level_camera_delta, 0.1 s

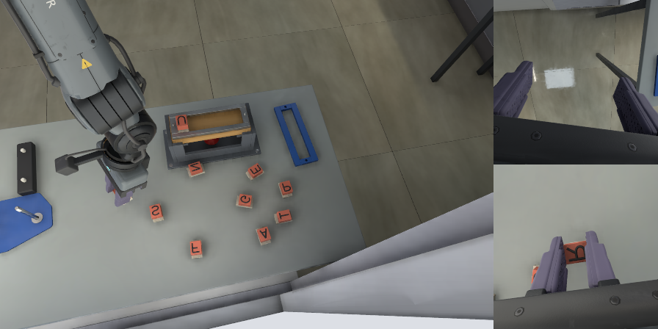R -220 653 211, -30 93 -22, -60 -1 80, 25. L 508 406 323, -6 99 -16, -100 -6 4, 94. Base. Camera 1536, 5 92 39, 100 -5 0

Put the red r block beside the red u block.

R508491507501481499475 L500500500 B500500500
